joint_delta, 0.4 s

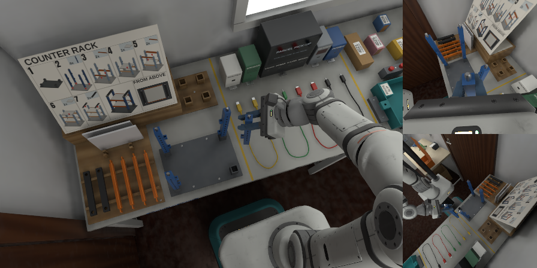R joints 21 3 136 62 55 48, 445 28 1112, 33 65 -68, 91 -41 5, 20. Torso joints 553. Camera 206 235 1894, 30 -10 -95, -35 -94 -1

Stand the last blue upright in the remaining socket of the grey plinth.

R495506527449608415482
